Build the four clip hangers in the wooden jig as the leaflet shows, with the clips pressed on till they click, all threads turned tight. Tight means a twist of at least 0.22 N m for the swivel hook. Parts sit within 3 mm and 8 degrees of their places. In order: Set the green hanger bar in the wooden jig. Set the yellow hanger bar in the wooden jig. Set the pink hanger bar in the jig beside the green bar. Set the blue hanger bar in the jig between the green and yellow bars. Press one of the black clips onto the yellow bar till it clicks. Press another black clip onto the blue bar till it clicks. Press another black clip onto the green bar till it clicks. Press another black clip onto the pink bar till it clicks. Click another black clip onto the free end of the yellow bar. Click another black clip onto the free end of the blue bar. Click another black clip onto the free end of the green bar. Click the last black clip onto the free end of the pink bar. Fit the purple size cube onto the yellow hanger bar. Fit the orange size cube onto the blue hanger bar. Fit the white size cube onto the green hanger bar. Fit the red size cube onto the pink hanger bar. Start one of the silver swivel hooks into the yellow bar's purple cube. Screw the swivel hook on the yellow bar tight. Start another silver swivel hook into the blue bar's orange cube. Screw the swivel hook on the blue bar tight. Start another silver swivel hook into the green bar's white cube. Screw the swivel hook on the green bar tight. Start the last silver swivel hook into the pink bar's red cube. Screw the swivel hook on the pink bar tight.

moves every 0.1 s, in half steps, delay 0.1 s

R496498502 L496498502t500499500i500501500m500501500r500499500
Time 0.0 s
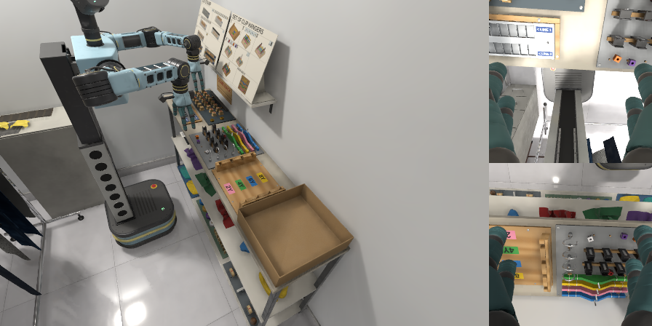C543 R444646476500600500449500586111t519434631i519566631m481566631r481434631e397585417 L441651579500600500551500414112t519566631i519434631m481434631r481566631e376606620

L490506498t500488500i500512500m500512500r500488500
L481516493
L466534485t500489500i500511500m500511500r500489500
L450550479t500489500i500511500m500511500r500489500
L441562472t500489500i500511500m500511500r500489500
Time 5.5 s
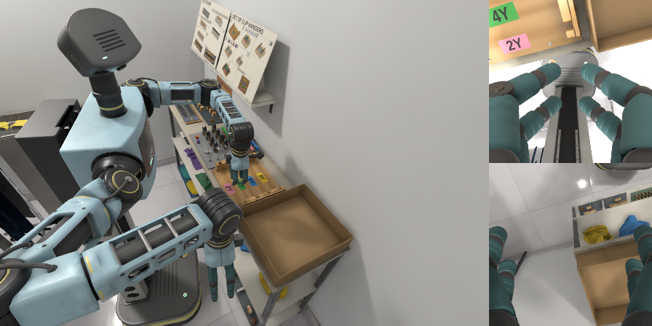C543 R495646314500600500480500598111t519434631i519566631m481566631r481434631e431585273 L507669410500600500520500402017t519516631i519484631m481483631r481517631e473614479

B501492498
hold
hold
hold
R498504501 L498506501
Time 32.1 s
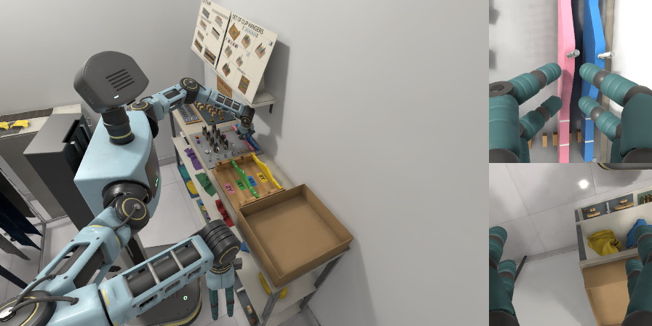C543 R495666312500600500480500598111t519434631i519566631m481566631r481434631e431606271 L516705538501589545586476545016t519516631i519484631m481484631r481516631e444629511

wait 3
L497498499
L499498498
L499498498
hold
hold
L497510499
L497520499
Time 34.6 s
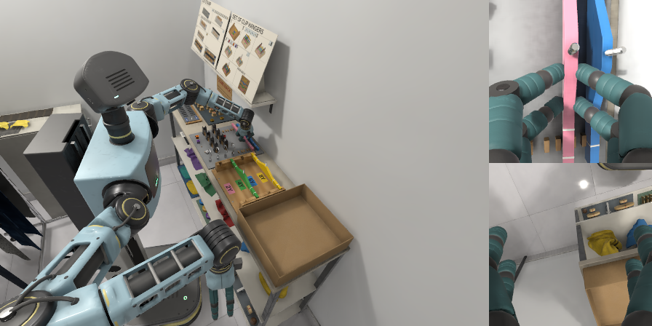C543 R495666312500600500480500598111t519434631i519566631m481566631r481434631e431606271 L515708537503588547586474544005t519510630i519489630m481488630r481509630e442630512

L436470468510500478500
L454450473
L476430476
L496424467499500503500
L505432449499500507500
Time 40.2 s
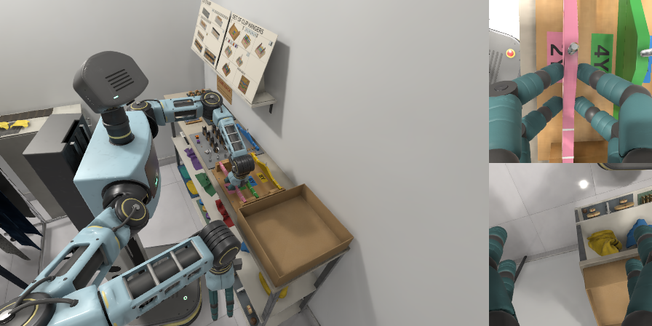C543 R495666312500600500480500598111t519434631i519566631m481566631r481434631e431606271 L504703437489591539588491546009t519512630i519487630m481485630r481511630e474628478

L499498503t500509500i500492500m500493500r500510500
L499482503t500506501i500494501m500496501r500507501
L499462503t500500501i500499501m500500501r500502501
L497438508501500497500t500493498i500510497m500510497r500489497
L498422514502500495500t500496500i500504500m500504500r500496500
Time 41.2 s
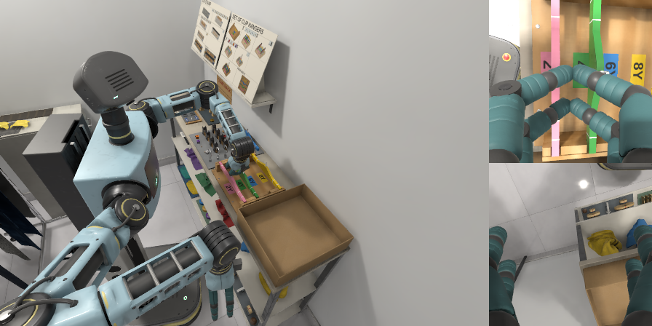C543 R495666312500600500480500598111t519434631i519566631m481566631r481434631e431606271 L505684444493591541588486546000t519508628i519496626m481494627r481506627e469618486

L503492611506500493500r500508503
L505506621505500491500t500502501
L506514627507500490500
L506520632506500489500e436506561
L505522634506500489500
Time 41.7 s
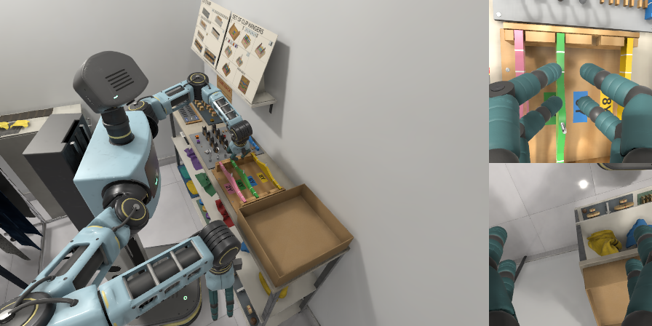C543 R495666312500600500480500598111t519434631i519566631m481566631r481434631e431606271 L506683472499590544586478545016t519516631i519484631m481484631r481516631e454618503

L505524634506500489500
L505522634508500488500
L502522633508502490500
L500522632508502490500
L494524633507500490500
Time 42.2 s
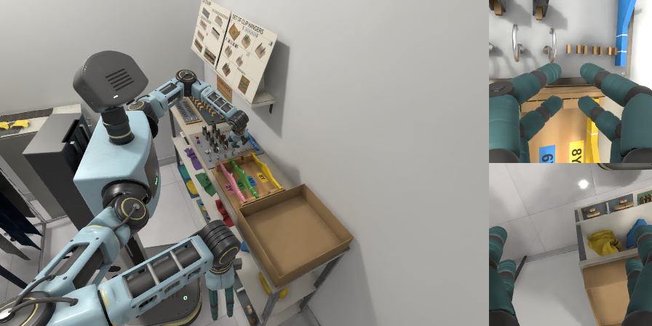C543 R495666312500600500480500598111t519434631i519566631m481566631r481434631e431606271 L507688502507587548584469544016t519516631i519484631m481484631r481516631e438622514

L490526630506500489500e435514526
L487532619506500489500
L487538601505500491500
L493552570504500494500
L504560542
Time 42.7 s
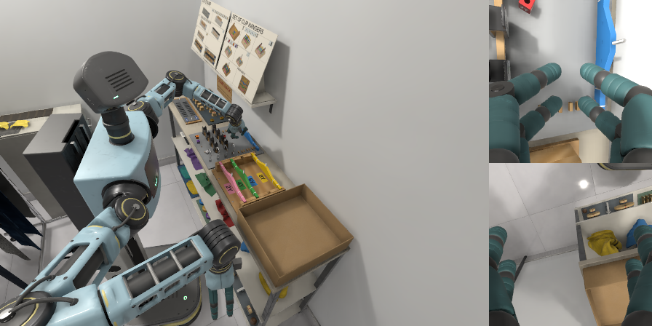C543 R495666312500600500480500598111t519434631i519566631m481566631r481434631e431606271 L505694527512585551582462543016t519516631i519484631m481484631r481516631e428625517

L527554529502500499500
L551538529498500505500
L574520536496502511500
L587510541492502512500
L578504534493500510500
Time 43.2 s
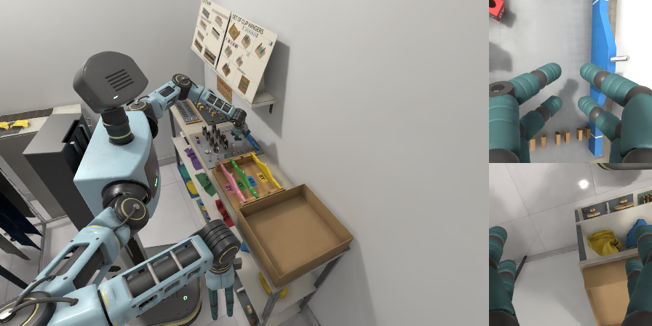C543 R495666312500600500480500598111t519434631i519566631m481566631r481434631e431606271 L512705536510586551583465543016t519516631i519484631m481484631r481516631e436627515

L557500522496500506500
L531498510
hold
hold
L500498500500500500500
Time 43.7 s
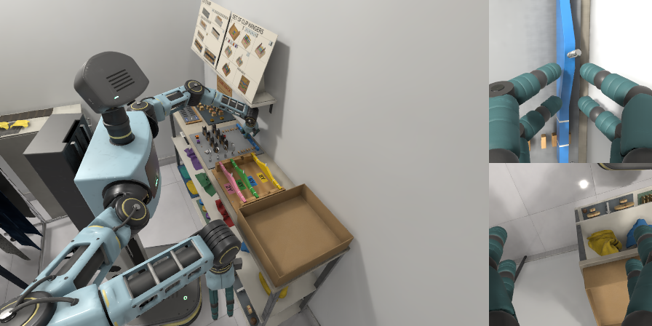C543 R495666312500600500480500598111t519434631i519566631m481566631r481434631e431606271 L524706541505588548585471544016t519516631i519484631m481484631r481516631e449630508

hold
hold
L497510499
L498522501
L498528501
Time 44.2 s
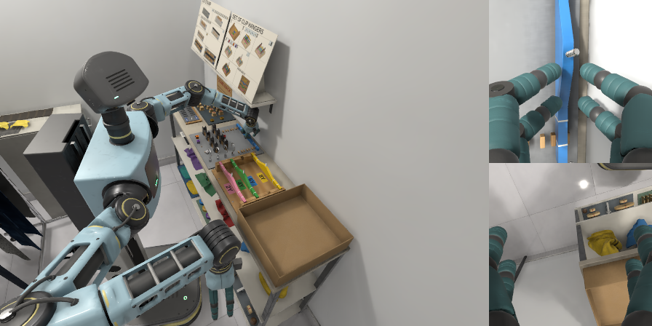C543 R495666312500600500480500598111t519434631i519566631m481566631r481434631e431606271 L524707542505588548585471544016t519516631i519484631m481484631r481516631e450631507

L498528501t500495500i500504500m500504500r500495500
L497520499
L497512499t500497500i500504500m500502500r500495500
Li500501500r500499500
L500502500t500490495i500513494m500516493r500486493
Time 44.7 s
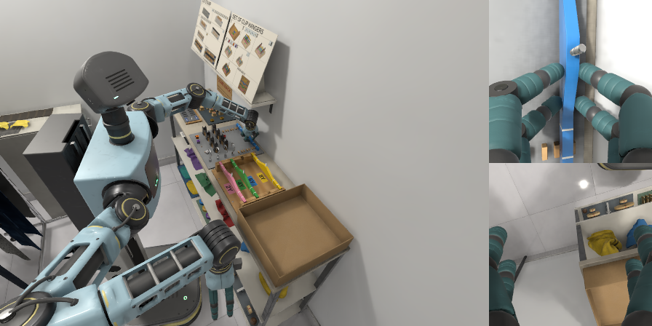C543 R495666312500600500480500598111t519434631i519566631m481566631r481434631e431606271 L524711542505588548585471544010t519513632i519487631m481485631r481512631e451633507

Lt500480490i500526485m500529484r500473484
Lt500475485i500534477m500537475r500466476
Lt500477487m500536476r500468478
L500498500
L498486501
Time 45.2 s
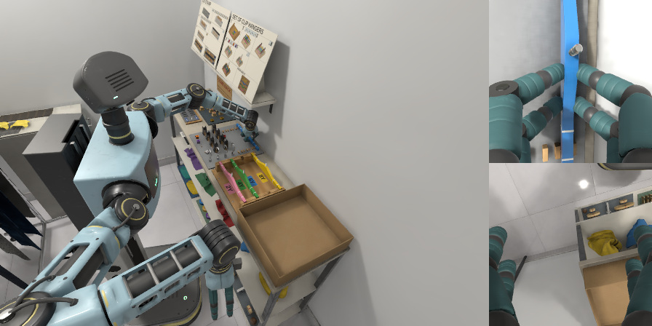C543 R495666312500600500480500598111t519434631i519566631m481566631r481434631e431606271 L524712542505588548585471544005t519511630i519489630m481487630r481508630e451633506

L495474498501500497500
L479470492502500495500e473472522
L458476480503500492500
L430484468506500489500
L414488458508500488500
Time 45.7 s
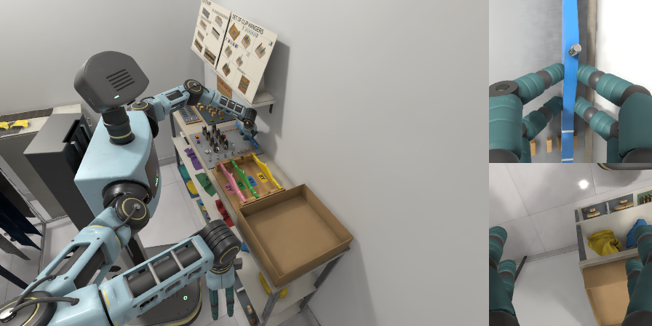C543 R495666312500600500480500598111t519434631i519566631m481566631r481434631e431606271 L521708540507587549584469544005t519510630i519489630m481487630r481508630e446629510

L416482457506500489500
L430472464504500489500
L457458474500500496500
L482448475
L505450458498498505500
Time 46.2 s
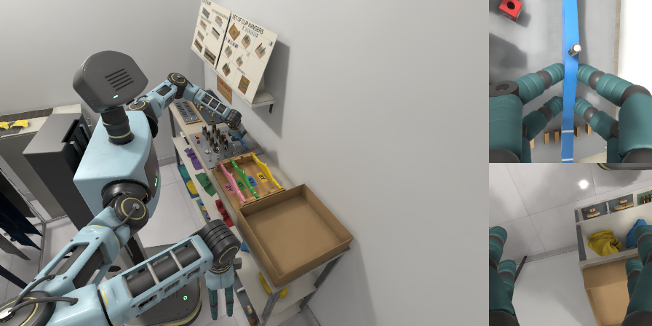C543 R495666312500600500480500598111t519434631i519566631m481566631r481434631e431606271 L505701531515584552581460542005t519510630i519489630m481487630r481508630e427626518

L518460434499498507500
L528474408497500508500e561482478
L533486390497500508500e574480470
L535492380496500506500e583484461
L536494378496500506500e586488453
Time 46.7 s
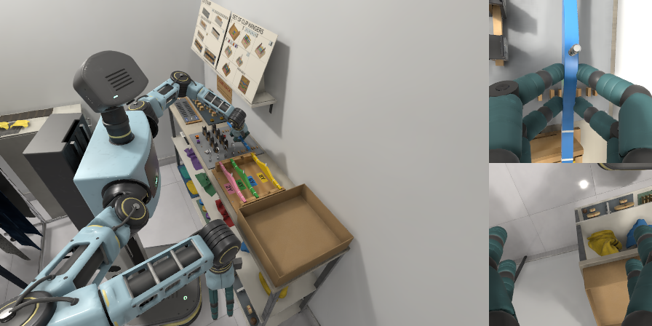C543 R495666312500600500480500598111t519434631i519566631m481566631r481434631e431606271 L510695516511586551583464543005t519510630i519489630m481487630r481508630e436623515

L537496379496500506500
L537496379497500508500
L537496379494500507500
L536496378494500507500
L537496379494500507500
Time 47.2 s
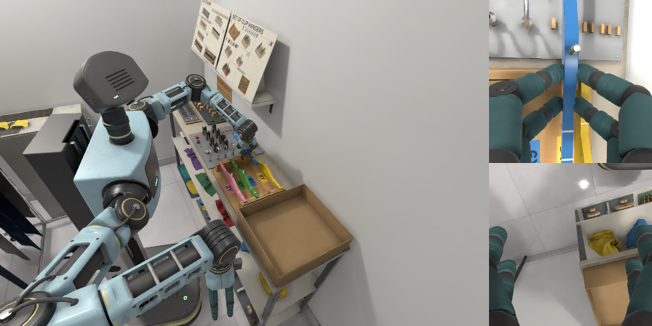C543 R495666312500600500480500598111t519434631i519566631m481566631r481434631e431606271 L519694489506587549584470544005t519510630i519489630m481487630r481508630e455622503

L537496379496502506500
L536496382496502506500
L533496386496500506500
L529502401495500504500
L522508424497500503500
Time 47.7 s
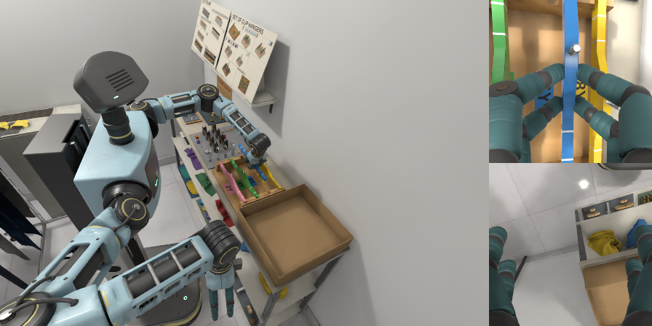C543 R495666312500600500480500598111t519434631i519566631m481566631r481434631e431606271 L528694462501589546586476545005t519510630i519489630m481487630r481508630e471624484

L512516455t500479489i500534477m500536476r500469479
L504520480
L500516496
hold
hold
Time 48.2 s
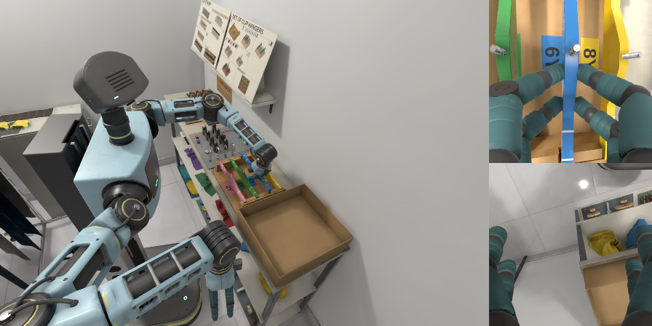C543 R495666312500600500480500598111t519434631i519566631m481566631r481434631e431606271 L531697451499589545587478545005t519510630i519489630m481487630r481509630e475628474

hold
L499500503497500503500
L499500503497500508500
L500500504496500511500
L499500503496498511500
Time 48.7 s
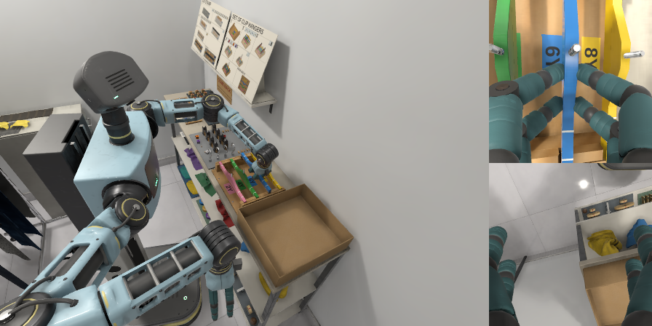C543 R495666312500600500480500598111t519434631i519566631m481566631r481434631e431606271 L532697451497590544587481545005t519510630i519489630m481487630r481509630e475628474

L499500503495498509500
L497500503495498509500
L497500503
L499504503
L498510501
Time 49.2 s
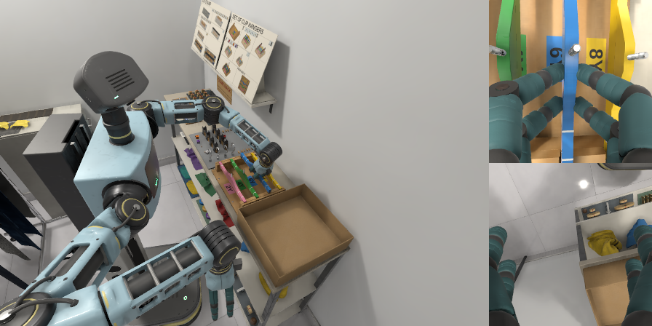C543 R495666312500600500480500598111t519434631i519566631m481566631r481434631e431606271 L532698451490591541588488547005t519510630i519489630m481487630r481509630e476629472

L498516501
L496518502
L496518502
L496514502
L498508501
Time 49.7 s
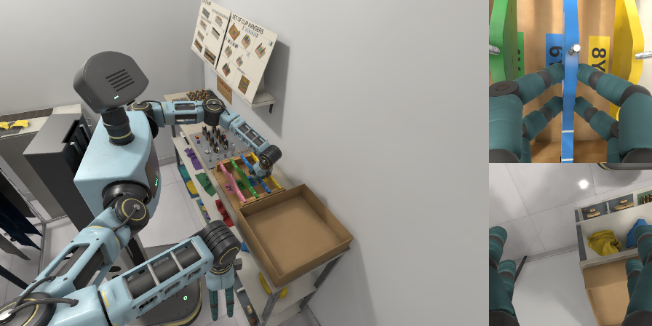C543 R495666312500600500480500598111t519434631i519566631m481566631r481434631e431606271 L532702451490591541588488547005t519510630i519489630m481487630r481509630e476631472

hold
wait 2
L496502502t500489495i500519490m500520490r500483491
Lt500501500i500499500m500499500r500499500
L497502503t500502500i500498500m500498500r500502500
Lt500504500i500496500m500496500r500504500
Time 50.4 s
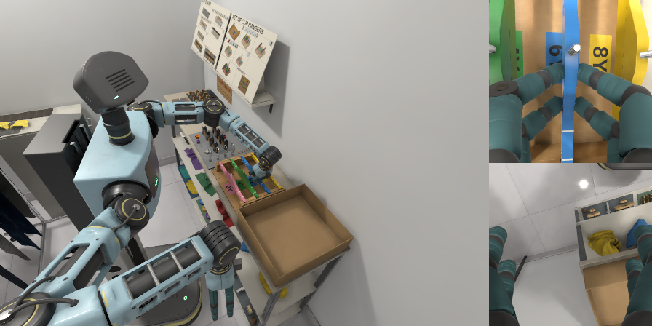C543 R495666312500600500480500598111t519434631i519566631m481566631r481434631e431606271 L532703451490591541588488547008t519512630i519487630m481485631r481510630e476632471

Lt500507500i500494500m500494500r500509500
L498498501t500508501i500493501m500493500r500511501
L498484501t500505501m500497500r500508501
L496464502t500503501m500498501
L493444508495502498500i500498500e491464524
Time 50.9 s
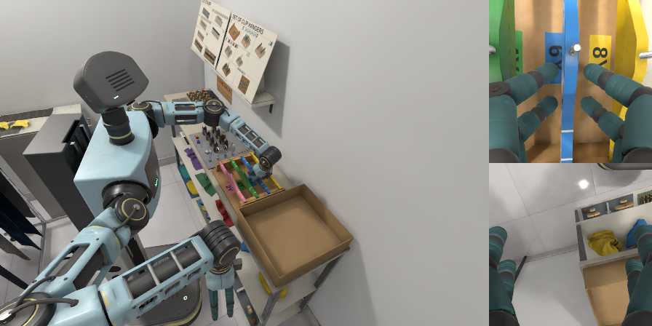C543 R495666312500600500480500598111t519434631i519566631m481566631r481434631e431606271 L532702451490591541588488547023t519520631i519481631m481479631r481520631e476632471

L485432516489502496500
L477432531487502495500i500499500r500501500
L466442546487502495500
L453458566487502495500
L442474580485502496500
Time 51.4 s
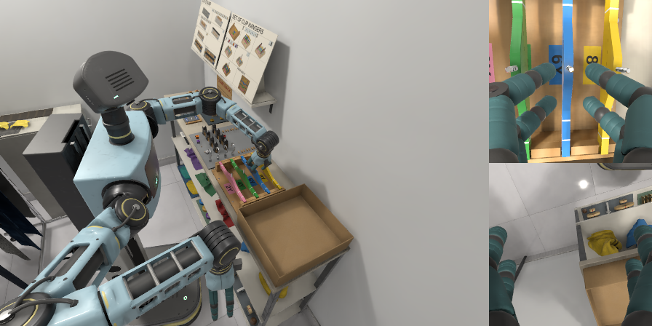C543 R495666312500600500480500598111t519434631i519566631m481566631r481434631e431606271 L527688457495594534588489546026t519521631i519479631m481478632r481521631e469622487

L431490594482502495500
L425500603480502494500
L423508609480500494500
L424512612480500494500
L427512613480502494500
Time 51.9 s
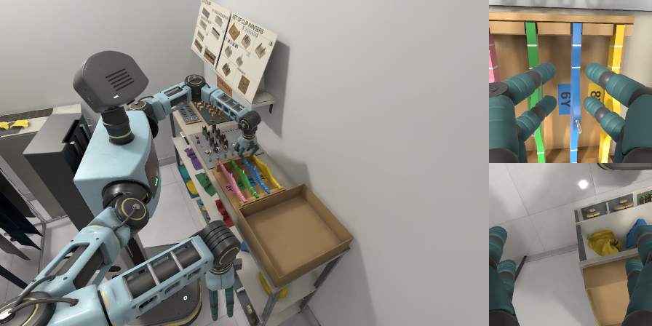C543 R495666312500600500480500598111t519434631i519566631m481566631r481434631e431606271 L512687478500598520588490546026t519521631i519479631m481478632r481521631e445623510

L430512614480502494500
L435510616479502497500
L438510617479502497500
L440510618479502497500
L440512618480500496500
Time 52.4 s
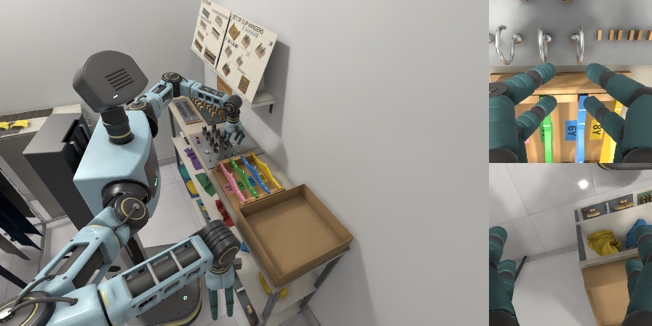C543 R495666312500600500480500598111t519434631i519566631m481566631r481434631e431606271 L498689501505600504588494546026t519521631i519479631m481478632r481521631e422627519

L442512617480500494500
L442510617480500494500
L442510617480500494500
L444512612480502496500
L451514598485502496500
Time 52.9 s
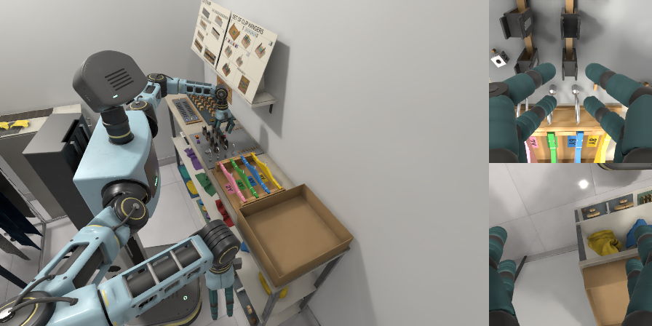C543 R495666312500600500480500598111t519434631i519566631m481566631r481434631e431606271 L484692530510598486588498547026t519521631i519479631m481478632r481521631e404630519

L459516578488500497500
L474520549492500497500
L487524524495500498500
L494518507
hold
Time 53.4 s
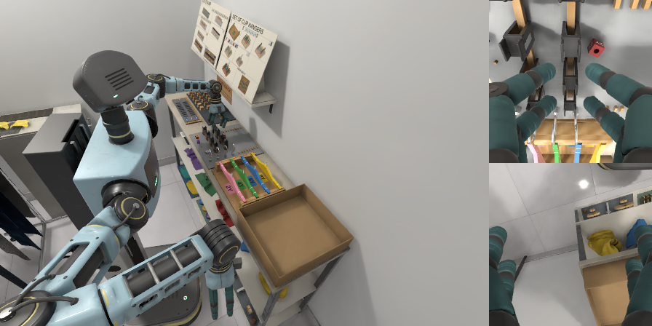C543 R495666312500600500480500598111t519434631i519566631m481566631r481434631e431606271 L477696543512597477589500546026t519521631i519479631m481478632r481521631e404630519

hold
hold
hold
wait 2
L501500497
L502500495
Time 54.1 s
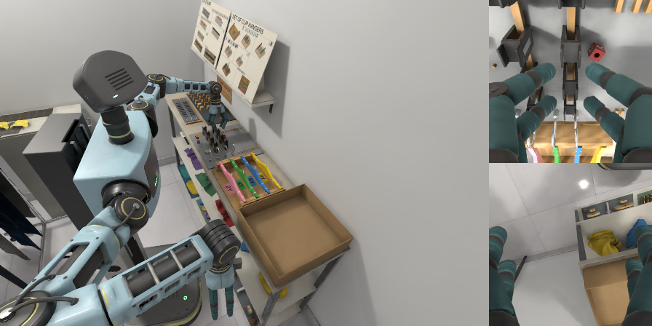C543 R495666312500600500480500598111t519434631i519566631m481566631r481434631e431606271 L477697543512597477589500546026t519521631i519479631m481478632r481521631e404630519

hold
hold
hold
L497510499
L496522500
L497528499
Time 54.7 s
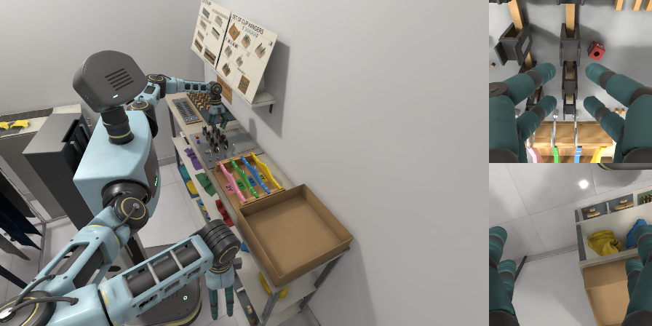C543 R495666312500600500480500598111t519434631i519566631m481566631r481434631e431606271 L477698543512597477589500546026t519521631i519479631m481478632r481521631e405630519

L497526499t500495500i500505500m500506499r500495500
L499520498
L497512499t500495500m500506500
Lt500498500i500505500m500505500r500495500
Lt500491496i500513495m500512495r500488495
